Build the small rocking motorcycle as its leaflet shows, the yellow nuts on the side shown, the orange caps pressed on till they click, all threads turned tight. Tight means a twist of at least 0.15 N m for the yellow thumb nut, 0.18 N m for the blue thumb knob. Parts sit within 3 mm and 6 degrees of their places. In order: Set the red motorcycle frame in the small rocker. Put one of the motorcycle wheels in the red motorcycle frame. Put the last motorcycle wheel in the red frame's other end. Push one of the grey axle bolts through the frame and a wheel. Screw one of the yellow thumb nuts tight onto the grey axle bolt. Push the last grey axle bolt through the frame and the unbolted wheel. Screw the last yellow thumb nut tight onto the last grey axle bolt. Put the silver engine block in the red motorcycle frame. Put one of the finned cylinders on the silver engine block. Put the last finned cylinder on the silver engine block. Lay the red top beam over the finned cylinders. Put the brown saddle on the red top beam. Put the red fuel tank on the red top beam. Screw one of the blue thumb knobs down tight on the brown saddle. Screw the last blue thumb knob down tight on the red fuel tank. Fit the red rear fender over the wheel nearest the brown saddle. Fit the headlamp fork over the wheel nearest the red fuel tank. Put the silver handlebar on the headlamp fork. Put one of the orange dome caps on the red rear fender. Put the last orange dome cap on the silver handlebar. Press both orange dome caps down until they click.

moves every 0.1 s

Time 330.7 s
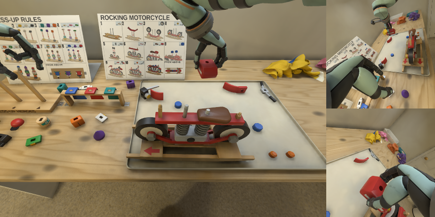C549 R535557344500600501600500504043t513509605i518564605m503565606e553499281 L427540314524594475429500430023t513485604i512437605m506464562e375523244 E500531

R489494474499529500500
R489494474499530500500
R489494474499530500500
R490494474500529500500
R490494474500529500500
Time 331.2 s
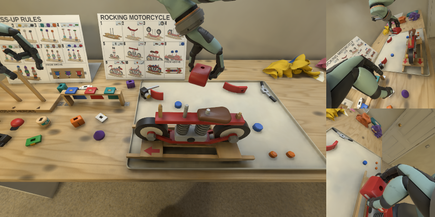C549 R528553330500600501587501450043t513509605i518564605m503565606e547498280 L427540314524594475429500430023t513485604i512437605m506464562e375523244 E500531

R490494474499530500500
R489495474499530500500
R489495473499529500500
R490495473499529501500
R491494474499530501500
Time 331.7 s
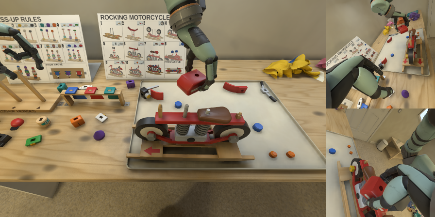C549 R521550317500600501547501412043t513509605i518564605m503565606e552497279 L427540314524594475429500430023t513485604i512437605m506464562e375523244 E500531

R491494474499530500500
R491496475499528500500
R491499478500525501500
R494504484500518501500
R497508489499511501500
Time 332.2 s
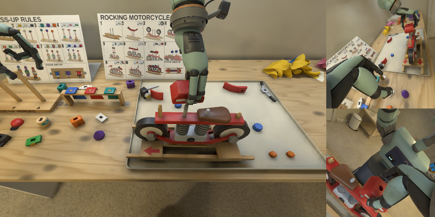C549 R516549305500600501502501400043t513509605i518564605m503565606e566498280 L427540314524594475429500430023t513485604i512437605m506464562e375523244 E500531

R498508494499506501500
R500506497
hold
hold
R501499499
hold
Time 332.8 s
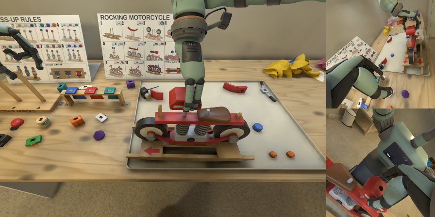C549 R515552304500600500497500400043t513509605i518564605m503565606e568500281 L427540314524594475429500430023t513485604i512437605m506464562e375523244 E500531

hold
R501500499500500501500
R501502499
R501503499499500502500
R501503499
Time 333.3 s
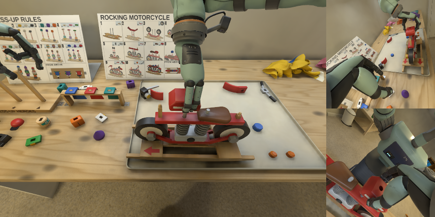C549 R515554304498600499497499400043t513509605i518564605m503565606e568501281 L427540314524594475429500430023t513485604i512437605m506464562e375523244 E500531

R501504499
R501504498
R501503498
R501502499
R501501499
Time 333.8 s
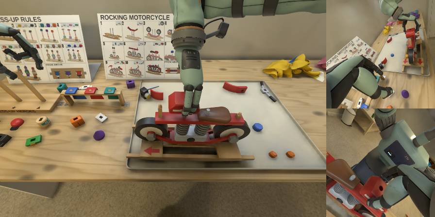C549 R515556304498600499497499400043t513509605i518564605m503565606e569502282 L427540314524594475429500430023t513485604i512437605m506464562e375523244 E500531

hold
hold
R501500498
R501503498500500501500
R502509498
R502514498
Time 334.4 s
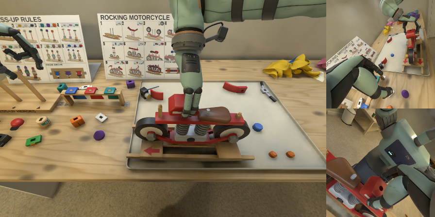C549 R515559304497600499497499400043t513509605i518564605m503565606e569503283 L427540314524594475429500430023t513485604i512437605m506464562e375523244 E500531

R501515498
R501513499
R501508499
R501503498
hold
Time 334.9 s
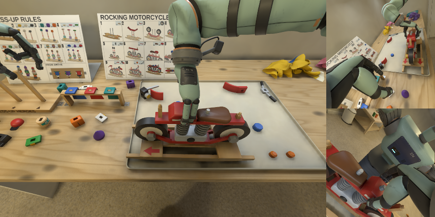C549 R515565304497600499497499400043t513509605i518564605m503565606e570506284 L427540314524594475429500430023t513485604i512437605m506464562e375523244 E500531

hold
R501499499t501511499i499493499m500496499
Rt500504500i500498500m500499500
Rt500499500i500501500m500501500
Rt500499500i500501500m500501500
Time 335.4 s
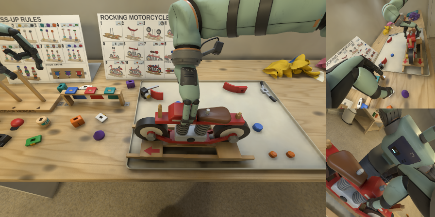C549 R515566304497600499497499400047t513507605i518566605m503566606e570506285 L427540314524594475429500430023t513485604i512437605m506464562e375523244 E500531

Rt500498500i500502500m500502500
Rt500498500i500502500m500503500
Rt500495500i500507500m500507500
Rt500493500i500511500m500511500
Rt500496500
hold
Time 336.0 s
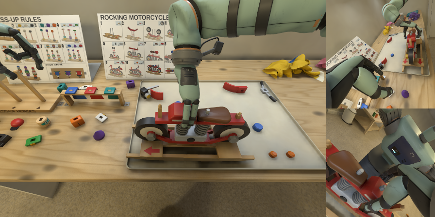C549 R515566304497600499497499400063t513501605i518576606m503576606e570506285 L427540314524594475429500430023t513485604i512437605m506464562e375523244 E500531

Rm500501500
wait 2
R501498498m500500499
R501496498
R501489499
R501482499
R501477498
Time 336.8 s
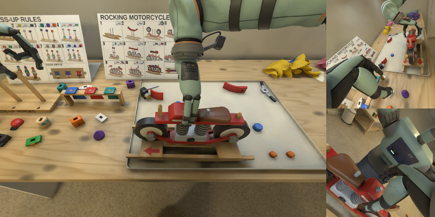C549 R515563304497600499497499400064t513501605i518577606m503577605e570504284 L427540314524594475429500430023t513485604i512437605m506464562e375523244 E500531

R501476498
R501480499
R501487499
hold
hold
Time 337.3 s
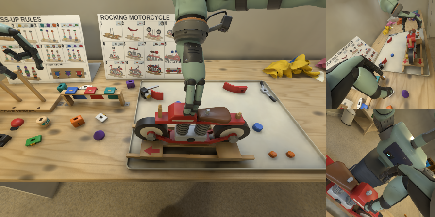C549 R515553304497600499497499400064t513501605i518577606m503577605e569501282 L427540314524594475429500430023t513485604i512437605m506464562e375523244 E500531

R501499498
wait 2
Rt500499500i500502500m500501500
Rt500496500i501506500m501504501
Rt500492500i502509500m501508501
Rt500490499i502509499m502510500
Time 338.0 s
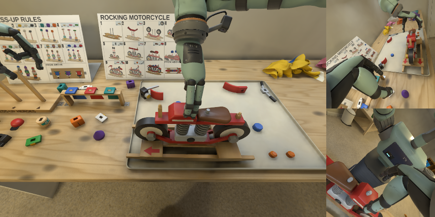C549 R515553304497600499497499400077t513495605i519585605m504583606e569501282 L427540314524594475429500430023t513485604i512437605m506464562e375523244 E500531

Ri501506499m501508500
Rm501505499
hold
hold
R508499500500504500500t500506501i500497501m500497500
R516500502500508500500t500512501i500492501m500491500
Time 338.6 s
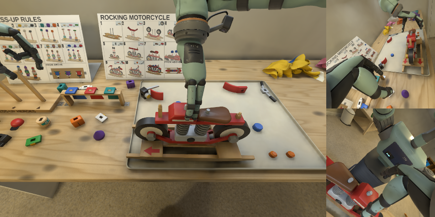C549 R516553304497600499496499400081t513490603i520588605m505589605e571501281 L427540314524594475429500430023t513485604i512437605m506464562e375523244 E500531

R529501505500514500500t500515501i500488501m500487501
R542502507500519500500t500512500m500488500
R550503509499523499500t500510500m500488500e540504487
R554502510499526499500t500505500i500495499m500494500
R555500510500527499500t500504500i500493499m500495500
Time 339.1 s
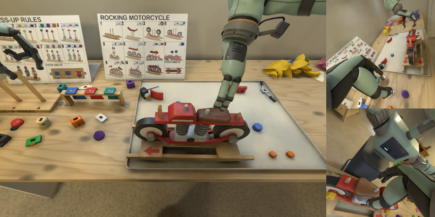C549 R539555309497600499457498410052t513509605i520575606m505572605e591503275 L427540314524594475429500430023t513485604i512437605m506464562e374523244 E500531

R555500510500526499500t500504500i500502500m500499500
R555500511500526499500t500508499i500502500m500497499
R553502511499526499500t500499500i501500500m500499500
R548510509499523499500t500502500i500494500m500498500e520509486
R542521508500520498500t500497500i500500499
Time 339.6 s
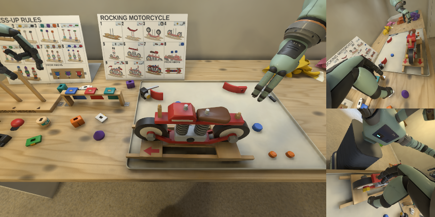C549 R568558316498600499419498441045t513512604i520571606m505569605e609508264 L427540314524594475429500430023t513485604i512437605m506464562e374523245 E500531

R534533506500516498500i500497500
R528542505500513499500
R525547505501512499500i500497500
R523548504501512499500
R522545503501511500500
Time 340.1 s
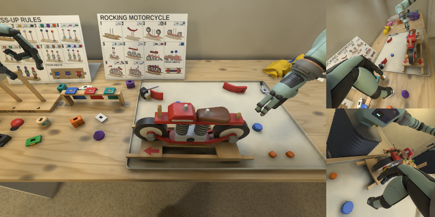C549 R583579319499600499407499463045t513511604i520568605m505568605e616518261 L427540314524594475429500430023t513485604i512437605m506464562e374523244 E500531

R519539502501509500500e502515506
R513528501500507500500
R508516501500504499500
R504506500501502499500
hold
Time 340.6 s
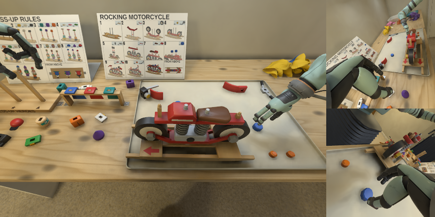C549 R591596320500600499403500476045t513511604i520568605m505568605e618523262 L427540314524594475429500430023t513485604i512437605m506464562e374523244 E500531

hold
hold
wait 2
R499498500
hold
R499499499
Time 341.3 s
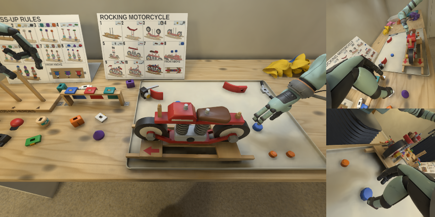C549 R591596321500600500403500476045t513511604i520568605m505568605e618523262 L427540314524594475429500430023t513485604i512437605m506464562e374523244 E500531

hold
hold
hold
R500503499500499500500
R500508500500498500500
R500513500500498500500
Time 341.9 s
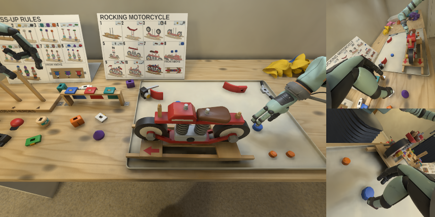C549 R591599321500600500403500474045t513511604i520568605m505568605e617524264 L427540314524594475429500430023t513485604i512437605m506464562e374523244 E500531

R501516500500498500500
R501515500
R500513499
R500509498501500500500
R500504499
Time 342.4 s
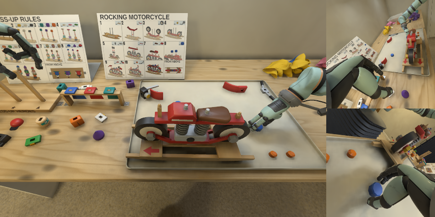C549 R591606321500600500404500472045t513511604i520568605m505568605e616528266 L427540314524594475429500430023t513485604i512437605m506464562e374523244 E500531

R500501499
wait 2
Rt500503500i500497500m500497500
Rt500505500i500495500m500495500
Ri500495500m500495500
Rt500504500i500495500m500495500
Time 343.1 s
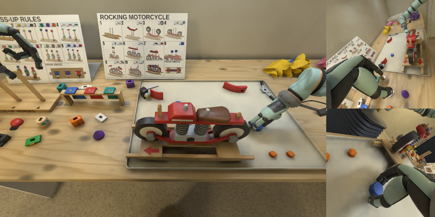C549 R591607321500600500404500472037t513515604i520564605m505564605e616528266 L427540314524594475429500430023t513485604i512437605m506464562e374523244 E500531

Rt500504500i500495500m500495500
Ri500495500m500495500
Rt500504500i500495500m500495500
Rt500504500i500495500m500495500
Rt500499500i500495500m500495500
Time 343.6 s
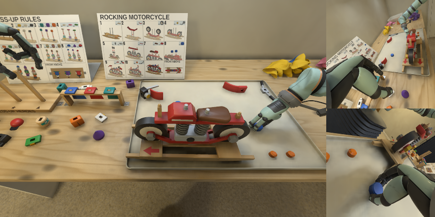C549 R591607321500600500404500472027t513518605i520558605m505558605e616528266 L427540314524594475429500430023t513485604i512437605m506464562e374523244 E500531

Rt500503499i500499499m500499499
Rt500509498i499497499m500498498
Rt501515497i499496499m500496498
Rt501514497i499495499
Rt501513497i499493498m500493498
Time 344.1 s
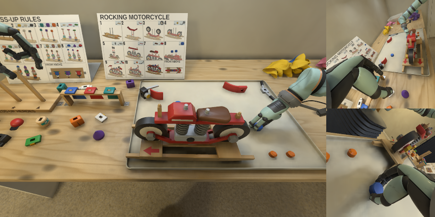C549 R591607321500600500404500472024t513520604i520557605m505557605e616528266 L427540314524594475429500430023t513485604i512437605m506464562e374523244 E500531

hold
hold
R500495499
R500490499
R500481499
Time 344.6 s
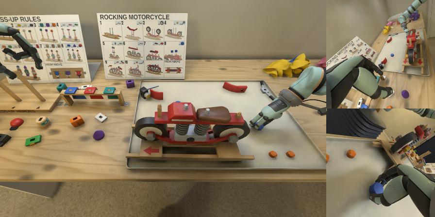C549 R591606321500600500404500472024t513520604i520556605m505557605e616528266 L427540314524594475429500430023t513485604i512437605m506464562e374523244 E500531

R499471499
R499459498
R500450498
R500448499e497482495
R500451499e495482496
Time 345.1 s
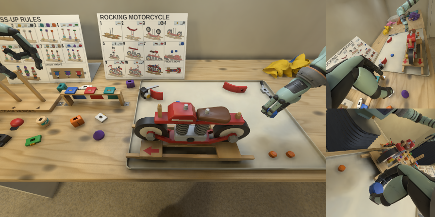C549 R591583321500600501404500472024t513520604i520556605m505557605e617519260 L427540314524594475429500430023t513485604i512437605m506464562e374523244 E500531

R500463499
R500478499
R500489499
R500496499
hold
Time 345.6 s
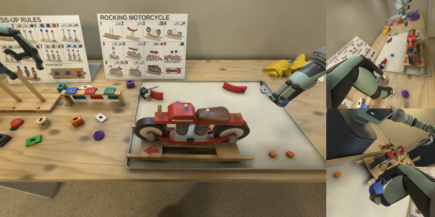C549 R591572321500600500404500472024t513520604i520556605m505557605e617515259 L427540314524594475429500430023t513485604i512437605m506464562e374523245 E500531

hold
B500504500
B499516501
B499527501
B499529501
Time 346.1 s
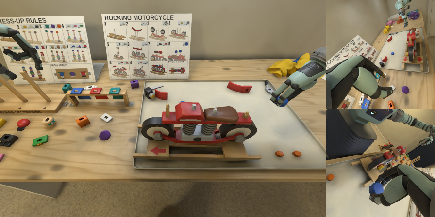C549 R590572321499600500404499472024t513520604i520556605m505557605e617515259 L426540314524594475429500430023t513485604i512437605m506464562e375523244 E500531

B499520501
hold
hold
hold
hold
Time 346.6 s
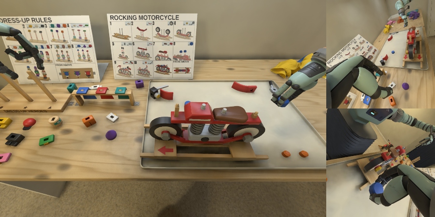C549 R591573321499600500404499473024t513520604i520556605m505557605e615516259 L427540314524594475429500430023t513485604i512437605m506464562e373523245 E500531

hold
hold
hold
hold
hold
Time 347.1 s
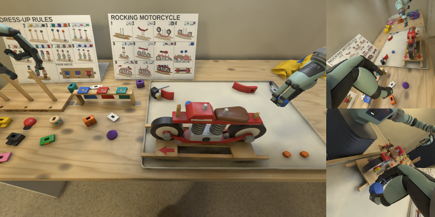C549 R591572321500600500404500472024t513520604i520556605m505557605e617515259 L427540314524594475429500430023t513485604i512437605m506464562e374523244 E500531

hold
E491500
E468500
E438500
E416500
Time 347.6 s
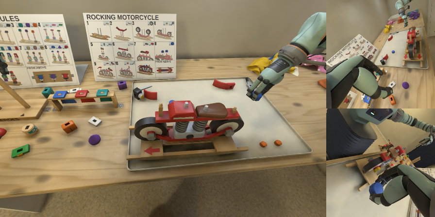C549 R575572334500600500409500458024t513520604i520556605m505557605e610516277 L414540301528594479441500420023t513485604i512437605m506464562e373523225 E491531

E414500
E434500
hold
hold
hold
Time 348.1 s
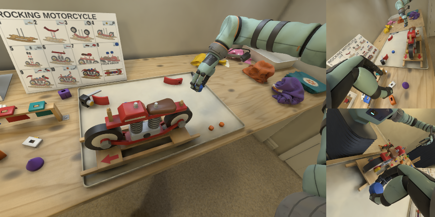C547 R544572350500600500424500435024t513520604i520556605m505557605e593516304 L397541276532594487464500407023t513485604i512437605m506464562e378523191 E475531

hold
hold
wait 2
R499492498500499500500 L497499499500501504500t500499500i500501500
R497486496500497500500 L491499500500501508500t501492499i501508499m500500499
R492482491500492500500 L484499501500502515500t500498500i500503500m499500500
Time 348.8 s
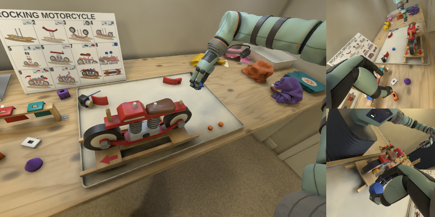C547 R543570349500600500425500434024t513520604i520556605m505557605e592515304 L395541276526596487463498407020t513483604i513439605m506464562e378523191 E475531

R485479484500486500500 L477500501500504521500t500495499i500506499
R478482478500479500500 L473501502500504525500t501487497i502513497m500500498
R472487474500474500500 L470502502499504528500t500500501i500499500m500500501
R470488472500472500500 L469502502499505529500m500500501
R470489471499472500500 L470502502500505529500
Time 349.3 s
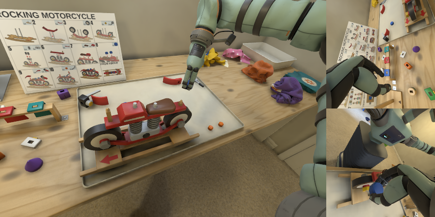C547 R528561336500600500463500407024t513520604i520556605m505557605e584510305 L376543278474596486462477411014t513479605i513442605m505464562e378522196 E475531

R470489471499472500500e469488505 L470500501499505529500
R471489471500471500500e466487504 L471496501499505529500
R471489471500471500500e465488503 L474489502498505529500
R471490472499472500500e465490502 L477482503496506529500
R473492474499474501500e466492501 L479476503495506529500
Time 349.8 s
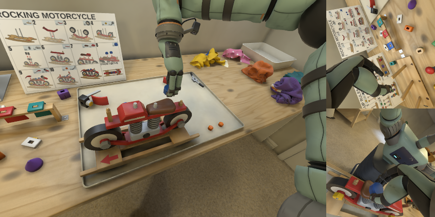C547 R512556321500600500518500402024t513520604i520556605m505557605e568503307 L360537279428568488471454416016t513481605i513440605m505464562e378522199 E475531

R476496476499477500500e468493499 L480473503495506529500
R483501482500484500500 L481472503494506529500
R490505489500490501500 L481471503494505529500
R497507495 L482471503494505529500
R501505499 L483471503494505529500
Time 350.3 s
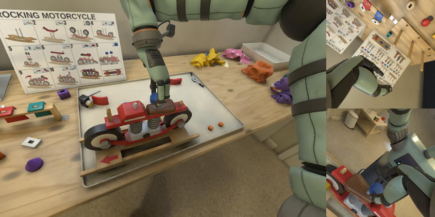C547 R504558314500600499539499408024t513520604i520556605m505557605e558501307 L347521281402520492493435424016t513481605i513440605m505464562e379522203 E475531

R502502500 L489469504493505529500
R501500499 L496467504492504529500
L502464505492503529500
L507462506492502528500e502497509
L509461506492502528500e502497509
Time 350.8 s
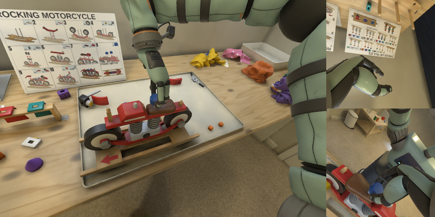C547 R504559314500600499539499408024t513520604i520556605m505557605e558502307 L346503284404473498522429433016t513481605i513440605m505464562e379522206 E475531

L509461506492502529500e502497508
L509461505491501529500
L510462505491501528500
L514464506492501528500
L520467507492500529500
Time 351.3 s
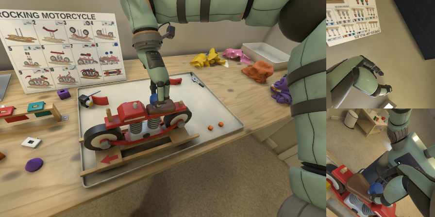C547 R504559315500600499539499408024t513520604i520556605m505557605e558502307 L353479289434425509559442444016t513481605i513440605m505464562e380520207 E475531

L527471507493499529500
L533474507493498529500
L536476508493498529500
L538476508494498529500
L538476507494497529500e503494505
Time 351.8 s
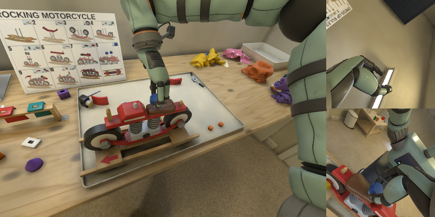C547 R504559314500600499539499408024t513520604i520556605m505557605e558502307 L372465294481404518584474453016t513481605i513440605m505464562e380519210 E475531

L538477507494497529500e504491503
L539480507494497529500
L540484506495497529500
L543492505497497529500
L546500505499497529500
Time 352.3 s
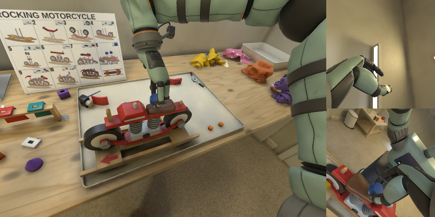C547 R504559315500600499539499408024t513520604i520556605m505557605e558502307 L396458298531409527590519460016t513481605i513440605m505464562e382516211 E475531

L548505504500496529500
L549507504500496529500
L550508503500497530500e505492506
L550508503501497530500
L549510502501497530500
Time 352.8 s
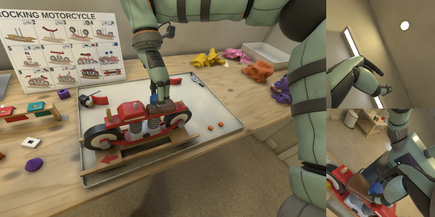C547 R504559314500600499539499408024t513520604i520556605m505557605e558502307 L421462300569433529573560466016t513481605i513440605m505464562e384513213 E475531

L547515501502497529500
L543522499504499529500
L540528497506500529500
L538533495508501528500e505495509
L538537494509502528500
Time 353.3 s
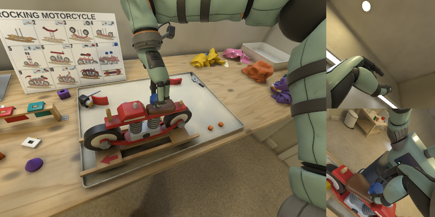C547 R504559315500600499539499408024t513520604i520556605m505557605e558502307 L447480299594479526528593477016t513481605i513440605m505464562e386510216 E475531

L538538494509502529500
L537539494508502529500
L534539493509502528500
L530540492510504527500e510490510
L523543490511506526500e510491511
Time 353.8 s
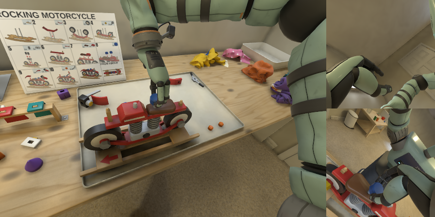C547 R504559314500600499539499408024t513520604i520556605m505557605e558502307 L465504295595524522477597495016t513481605i513440605m505464562e390506221 E475531

L517545489512509525500e508495512
L512546488513510525500e508496513
L509547487513511524500e509496513
L508547486513512524500e510495513
L508547487513512524500e511494513
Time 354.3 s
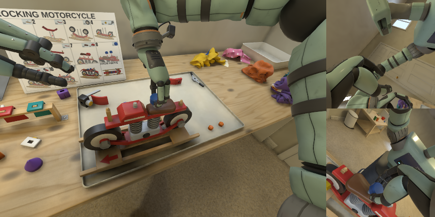C547 R504559314500600499539499408024t513520604i520556605m505557605e558502307 L470532289579559515439575527016t513481605i513440605m505464562e394503226 E475531

L505546487513513522500e513493514
L501543487513514521500
L495540489513516520500
L489538491512519518500
L485536492511520517500
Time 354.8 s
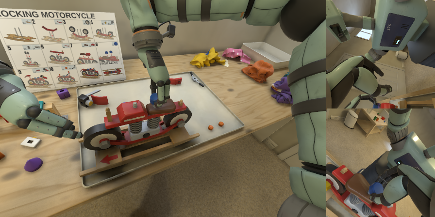C547 R504558314500600499539499408024t513520604i520556605m505557605e558502307 L468555283560579512431543559016t513481605i513440605m505464562e399501233 E475531

L484535492511520517500e514498516
L484535492511521517500
L484536491511521517500
Rt502513497i500494499 L485538492510518515500
L488540493508515512500e517498516
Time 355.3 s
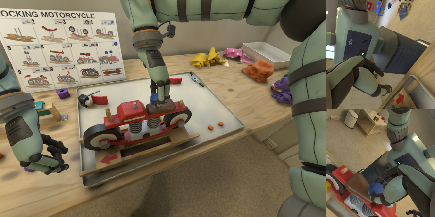C547 R504558314500600499539499408024t513520604i520556605m505557605e558502307 L457579279537592512454507589016t513481605i513440605m505464562e405501239 E475531

L492542495506510509500e525497521
L496540497504505505500e521503521
L499530498502502503500e514508518
L499518499e508508512
L500508498e504506507
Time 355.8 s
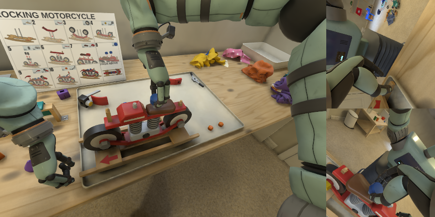C547 R504559314500600499539499408024t514520604i521556605m505557605e558502307 L455596279531594513461500592016t513481605i513440605m505464562e414502248 E475531

L500501498500500500500e501503503
hold
hold
hold
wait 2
L499499499
